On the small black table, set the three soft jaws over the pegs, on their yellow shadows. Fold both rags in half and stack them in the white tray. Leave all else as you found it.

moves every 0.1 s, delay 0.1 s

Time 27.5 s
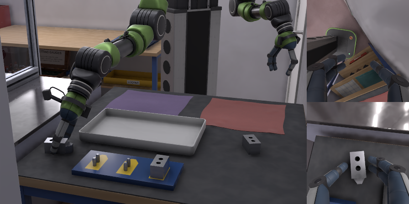C520 R438618490460591503507500600044t500469646i512530647m488530647e497555584 L628607636493600500553503415057t500538646i512464646m488464646e606556736

Rt500506500i500495500m500495500
Rt500506500i500495500m500495500
Rt500506500i500495500m500495500
Rt500506500i500495500m500495500
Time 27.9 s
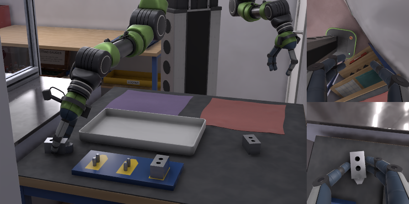C520 R438618490460591503507500600032t500475646i512525647m488525647e497555584 L628607636493600500553503415057t500538646i512464646m488464646e606556736

Rt500506500i500495500m500495500
Rt500501500i500499500m500499500
Rt500512495i500491497m500491497
Rt500524489i500482493m500482493
Rt500532483i500475490m500475490
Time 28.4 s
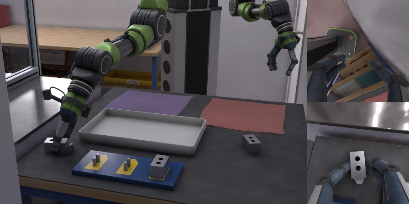C520 R438618490460591503507500600026t500479646i512522647m488522647e497555584 L628607636493600500553503415057t500538646i512464646m488464646e606556736

R501498501t500530484i500475490
Rt500529485m500475490
Ri500474490
Rt500528486
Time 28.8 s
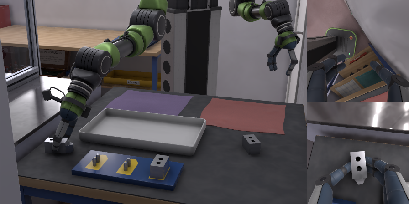C520 R438618490460591503507500600024t500481644i512522647m488522646e497555584 L628607636493600500553503415057t500538646i512464646m488464646e606556736

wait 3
R500493501
R501487501
R505476499501497500500
R511469495503493500500
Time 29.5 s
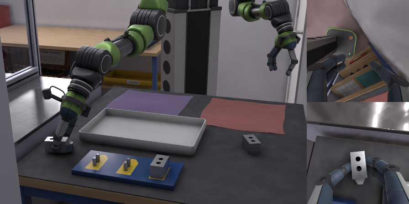C520 R438616490460591503506500600024t500481644i512522647m488522646e498555585 L628607636493600500553503415057t500538646i512464646m488464646e606556736

R525467487507482499500
R539472479510472498500
R554480471511459497500
R564486466510450496500
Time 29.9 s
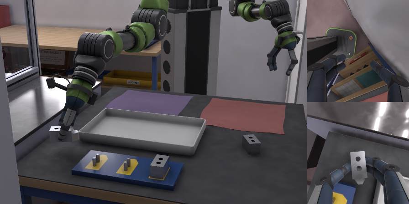C520 R447607485460592502485492599024t500481644i512522647m488522646e499553581 L628607636493600500553503415057t500538646i512464646m488464646e606556736

R568491463505445496500
R569495464500443495500
R567498465494443495500
R564501467490445494500
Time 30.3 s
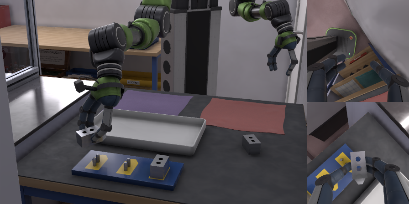C520 R468605473468593485431488572024t500481644i512522647m488522646e501550576 L628607636493600500553503415057t500538646i512464646m488464646e606556736

R551502473489456494500
R537502481491468495500
R520500490494482496500
hold
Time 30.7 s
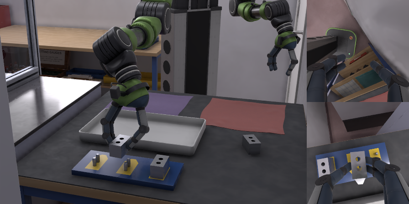C520 R485606463486592463405498532024t500481644i512522647m488522646e501547572 L628607636493600500553503415057t500538646i512464646m488464646e606556736

hold
R501498502
hold
hold
